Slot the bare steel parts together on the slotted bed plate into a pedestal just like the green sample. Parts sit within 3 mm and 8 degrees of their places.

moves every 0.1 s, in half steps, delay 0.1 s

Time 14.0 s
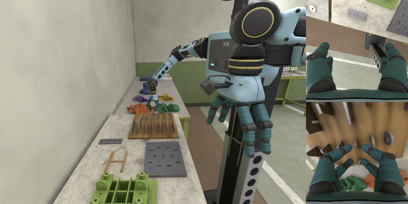C520 R497623540500600500402500519018t519482631i519517631m481517631r481483631e550515555 L545547326500600500477500597112t519566631i519434631m481434631r481566631e620503310

R505520520500472500500
hold
hold
hold
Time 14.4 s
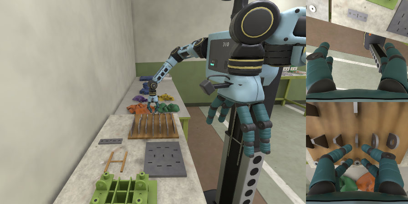C520 R497627544501600500400501502018t519482631i519517631m481517631r481483631e549517554 L545547326500600500477500597112t519566631i519434631m481434631r481566631e620503310

hold
hold
R502510500
R502522500e484508490
R502536500
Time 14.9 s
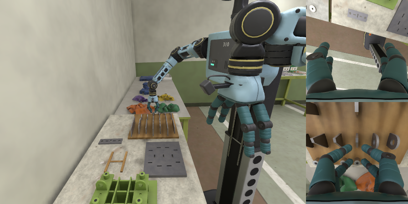C520 R497627544501600500400501501018t519482631i519517631m481517631r481483631e549517554 L545547326500600500477500597112t519566631i519434631m481434631r481566631e620503310

R500544500500500502500
R502544502
R502538502
R502526502
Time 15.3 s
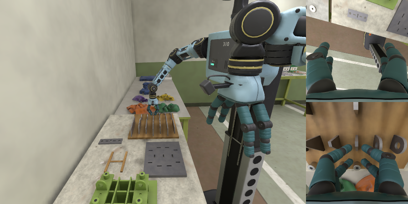C520 R497633544500600500400500501018t519482631i519517631m481517631r481483631e546520552 L545547326500600500477500597112t519566631i519434631m481434631r481566631e620503310

hold
hold
hold
hold
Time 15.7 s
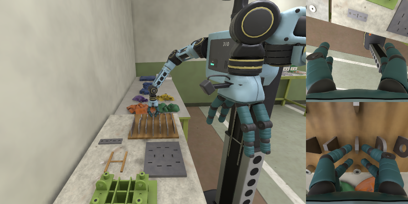C520 R497637544500600500400500501018t519482631i519517631m481517631r481483631e544522550 L545547326500600500477500597112t519566631i519434631m481434631r481566631e620503310

Rt500506500i500495500m500495500r500505500
hold
Rt500506500i500495500m500495500r500505500
Rt500506500i500495500m500495500r500505500
Rt500506500i500495500m500495500r500505500
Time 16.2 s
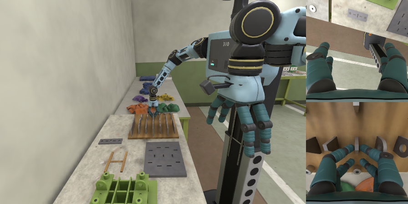C520 R497637544500600500400500501009t519488631i519513631m481513631r481487631e544522550 L545547326500600500477500597112t519566631i519434631m481434631r481566631e620503310

Rt500506500i500495500m500495500r500505500
Rt500501500i500499500m500495500r500505500
Rt500506497i500491496m500493497r500507497
Rt500516491i500476487m500479488r500521488
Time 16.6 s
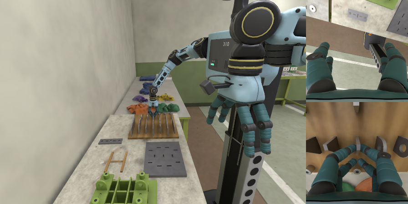C520 R497637544500600500400500501003t519492632i519511632m481508631r481492631e545522550 L545547326500600500477500597112t519566631i519434631m481434631r481566631e620503310

Rt500525484i500464475m500468476r500532476
Rt500527482i500461470m500465472r500535472
Rt500526483
R502486500t500525484
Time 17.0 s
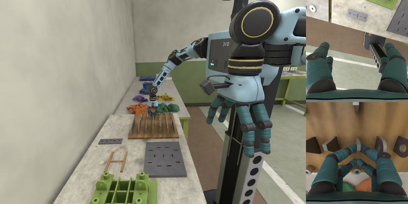C520 R497637544500600500400500501000t519494630i519509631m481505630r481495630e544522550 L545547326500600500477500597112t519566631i519434631m481434631r481566631e620503310

R502468500
R502440498
R502414498
R508396482500506500500
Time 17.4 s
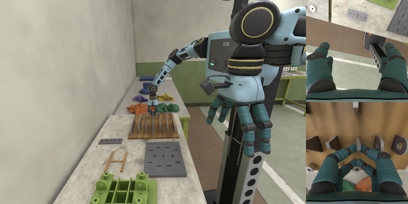C520 R497633544500600500400500501000t519494630i519509631m481505630r481495630e546520552 L545547326500600500477500597112t519566631i519434631m481434631r481566631e620503310

R517390456500514500500
R524402421498526500500
R533426393498536500500
R539452373500544500500
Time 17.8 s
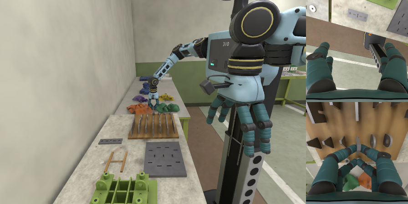C520 R498617539499600500400499507000t519494630i519509631m481505630r481495630e553511556 L545547326500600500477500597112t519566631i519434631m481434631r481566631e620503310

R540474361500548500500
R542488357500548500500
R542498355498548502500
R544502355498550502500
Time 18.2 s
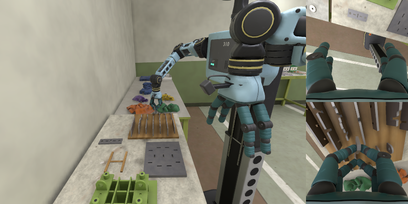C520 R504611518499600501405499531000t519494630i519509631m481505630r481495630e553511556 L545547326500600500477500597112t519566631i519434631m481434631r481566631e620503310

R544502355498550502500
R544502355498550502500e433548454
R544504355498550500500e428556442
R542504357498548500500
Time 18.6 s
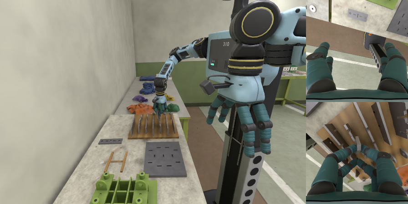C520 R510612495498600501417498555000t519494630i519509631m481505630r481495630e544518551 L545547326500600500477500597112t519566631i519434631m481434631r481566631e620503310

R542504357500548500500
R542504357500550502500
R544504357500550502500
R544502355498550502500
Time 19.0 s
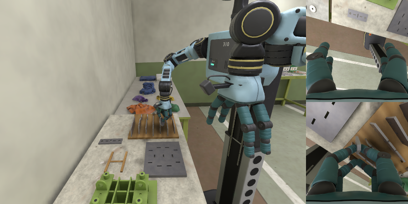C520 R516613472499600502434498575000t519494630i519509631m481505630r481495630e533528540 L545547326500600500477500597112t519566631i519434631m481434631r481566631e620503310

R544502355498550500500
R544504355498550500500i500461469
R544504357500550500500
R544510359500548502500
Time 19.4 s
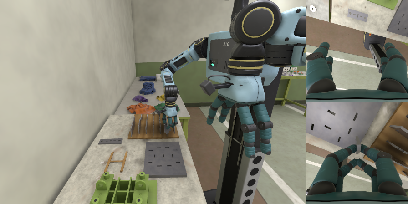C520 R523614449499600502457497590000t519494630i519509631m481505630r481495630e526540522 L545547326500600500477500597112t519566631i519434631m481434631r481566631e620503310

R542514359500548502500
R542528365500546502500
R539542375500542502500
R531556399498536502500
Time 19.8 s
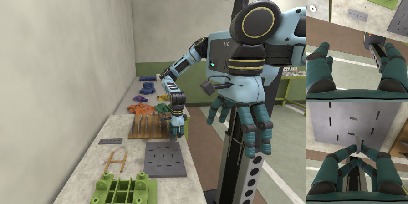C520 R529616426500600504483496598000t519494630i519509631m481505630r481495630e525550499 L545547326500600500477500597112t519566631i519434631m481434631r481566631e620503310

R522562427498526502500
R515562456498516500500
R507554480498508500500
R504540494
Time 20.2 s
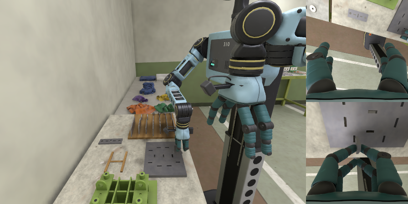C520 R533625411500600505499495600000t519494630i519509631m481505630r481495630e530555484 L546547326500600500477500597112t519566631i519434631m481434631r481566631e620503310

hold
R502510504498500502500t500524485
hold
hold
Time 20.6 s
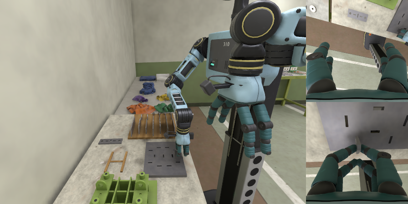C520 R533630410500600504501496600000t519494630i519509631m481505630r481495630e532556482 L545547326500600500477500597112t519566631i519434631m481434631r481566631e620503310

hold
R500498502
hold
hold
R500498504
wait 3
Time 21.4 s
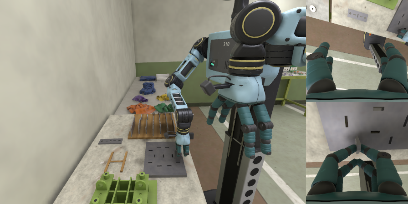C520 R533631410500600504501496600000t519494630i519509631m481505630r481495630e532556483 L545547326500600500477500597112t519566631i519434631m481434631r481566631e620503310

hold
R500500502506502500500
R500502500508502500500
R500506500508502500500
R500510502
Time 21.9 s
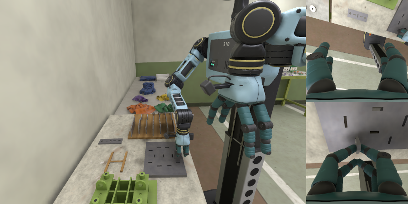C520 R533631410500600506502494600000t519494630i519509631m481505630r481495630e532556481 L545547326500600500477500597112t519566631i519434631m481434631r481566631e620503310

R502512502
R502514504
R502514504
R502514502
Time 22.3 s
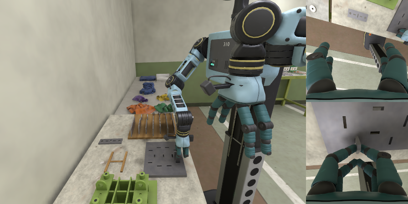C520 R533633410500600508502492600000t519494630i519509631m481505630r481495630e532556480 L546547326500600500477500597112t519566631i519434631m481434631r481566631e620503310

R502514502
R502514502
R502514502t500524486i500460468
R500512502
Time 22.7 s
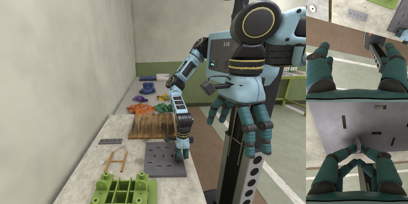C520 R533636410500600508502492600000t519494630i519509631m481505630r481495630e533557479 L546547326500600500477500597112t519566631i519434631m481434631r481566631e620503310

R500508502
hold
hold
hold
Rt500513494i500477487m500481489r500519489
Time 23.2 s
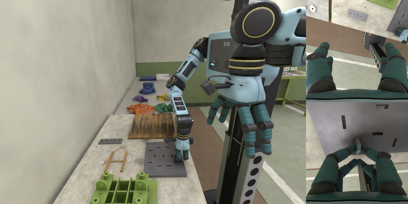C520 R533637410500600508502492600000t519494630i519509631m481505630r481495630e534557479 L546547326500600500477500597112t519566631i519434631m481434631r481566631e620503310

Rt500500501i500501500m500499500r500499500
Rt500498500i500502500m500502500r500498500
Rt500496500i500504500m500504500r500496500
Rt500491499i500508499m500509500r500492500
Rt500490499i500508499m500509500r500492500
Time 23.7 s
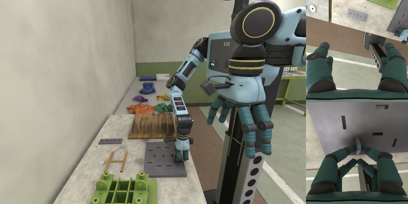C520 R533637410500600508502492600006t519491631i519513631m481508630r481492630e534557478 L546547326500600500477500597112t519566631i519434631m481434631r481566631e620503310

Rt500493500i500504500m500508501r500493501
hold
R502488502t500500501r500497501
R502470504i500499500
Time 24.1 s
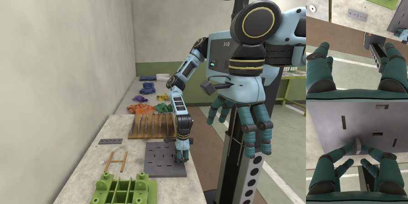C520 R533637410500600508502492600020t519482631i519518631m481516631r481484631e534557479 L546547326500600500477500597112t519566631i519434631m481434631r481566631e620503310

R500444504500498500500
R500418508
R497402528500492500500
R492398558500480500500
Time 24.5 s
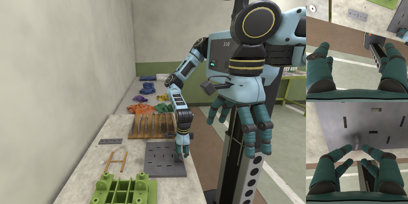C520 R533628411500600507501493600019t519483631i519518631m481517631r481483631e531555481 L545547326500600500477500597112t519566631i519434631m481434631r481566631e620503310

R484412592500470500500
R479434621500460498500
R476458639500454498500
R476476647500450498500
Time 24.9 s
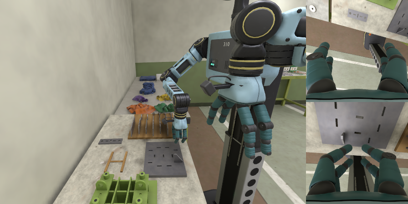C520 R530615424498600506485494599018t519483631i519518631m481517631r481483631e525550494 L545547326500600500477500597112t519566631i519434631m481434631r481566631e620503310

R474488651500450498500
R474496651500450498500
R476500651500450498500
R476500651500450498500
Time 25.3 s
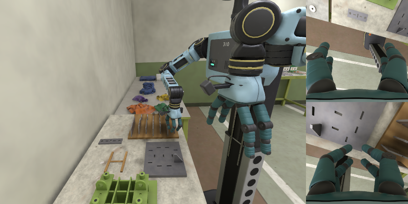C520 R526613448497600504459495591018t519483631i519518631m481517631r481483631e524542517 L545547326500600500477500597112t519566631i519434631m481434631r481566631e620503310

R474500651500450498500
R474500651500450498500
R474502651500450498500
R474502651500450498500
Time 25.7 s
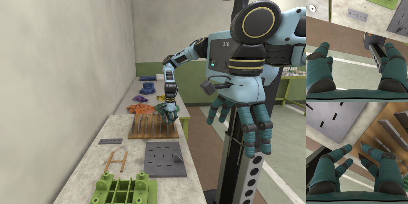C520 R522613471497600503436496576018t519483631i519518631m481517631r481483631e532530537 L545547326500600500477500597112t519566631i519434631m481434631r481566631e620503310

R474502651500450498500
R474500649500450498500
R474500649500448498500
R474500649500448498500
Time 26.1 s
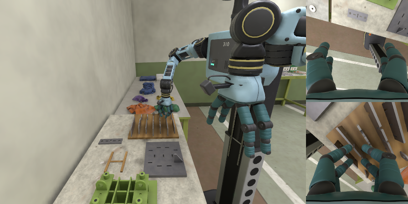C520 R517613495498600501417497556018t519483631i519518631m481517631r481483631e544519551 L546547326500600500477500597112t519566631i519434631m481434631r481566631e620503310

R474502649500450498500
R474504649500450498500
R474512647500450498500
R474522647500450498500
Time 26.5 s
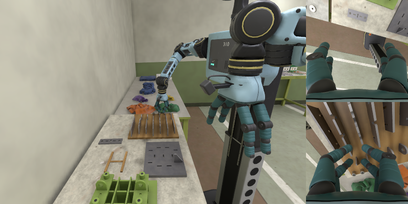C520 R513614518499600500405499531018t519483631i519518631m481517631r481483631e555510557 L545547326500600500477500597112t519566631i519434631m481434631r481566631e620503310

R476540637500454498500
R479564621502460498500
R484582590502468500500
R492590556
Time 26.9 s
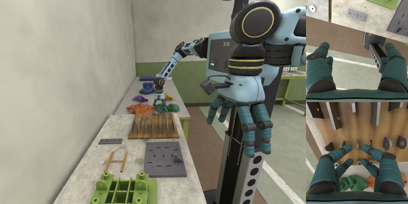C520 R509621539500600500400500507018t519483631i519518631m481517631r481483631e558509558 L545547326500600500477500597112t519566631i519434631m481434631r481566631e620503310

R497582526
R502568508
R504546500
R504526500500498500500
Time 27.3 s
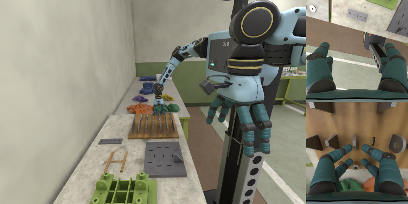C520 R508634544500600500400500501018t519483631i519518631m481517631r481483631e552516555 L545547326500600500477500597112t519566631i519434631m481434631r481566631e620503310

hold
hold
hold
hold
hold
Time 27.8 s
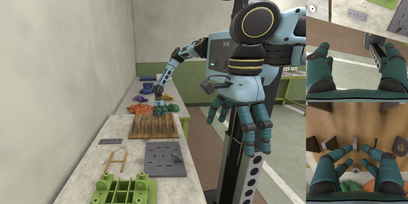C520 R509636544500600500400500500018t519483631i519518631m481517631r481483631e550518554 L545547326500600500477500597112t519566631i519434631m481434631r481566631e620503310

hold
R504500498
hold
R504500498
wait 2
R504500498
R506502498500502502500
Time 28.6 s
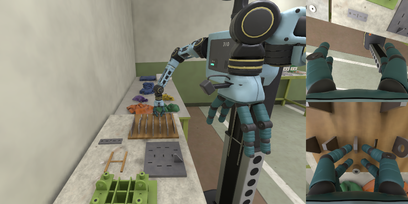C520 R509636544500600500400500500018t519483631i519518631m481517631r481483631e550518554 L545547326500600500477500597112t519566631i519434631m481434631r481566631e620503310

hold
R506500500
hold
hold
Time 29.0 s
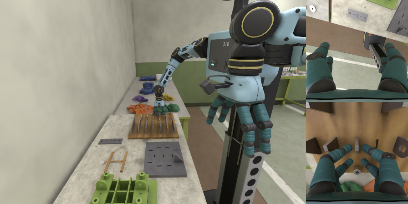C520 R509637544500600500400500501018t519483631i519518631m481517631r481483631e550518554 L545547326500600500477500597112t519566631i519434631m481434631r481566631e620503310

hold
Rt500506500i500495500m500495500r500506500
hold
Rt500506500i500495500m500495500r500506500
Rt500506500i500495500m500495500r500506500
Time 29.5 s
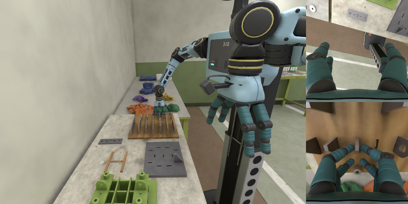C520 R510637544500600500400500501010t519488631i519514631m481513631r481487631e550518554 L545547326500600500477500597112t519566631i519434631m481434631r481566631e620503310

Rt500506500i500495500m500495500r500506500
Rt500506500i500495500m500495500r500506500
Rt500501500i500500499m500495500r500505500
Rt500506497i500492497m500494497r500507497
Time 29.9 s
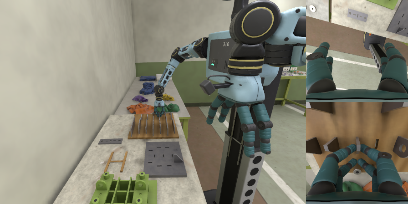C520 R510637544500600500400500501003t519492632i519511632m481508631r481493632e550518554 L545547326500600500477500597112t519566631i519434631m481434631r481566631e620503310

R502498500t500516491i500476487m500479488r500521487
R502480500t500525485i500464476m500467476r500533475
R502458500t500526483i500461471m500464472r500536471
R502428496500502500500m500465472
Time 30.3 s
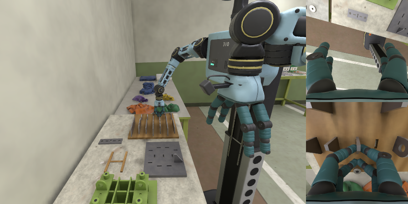C520 R509635544500600500400500501000t519494631i519510631m481506630r481496630e551517554 L545547326500600500477500597112t519566631i519434631m481434631r481566631e620503310

R504408488500504500500
R511398462500516500500
R518404433500528500500
R523424405500540500500
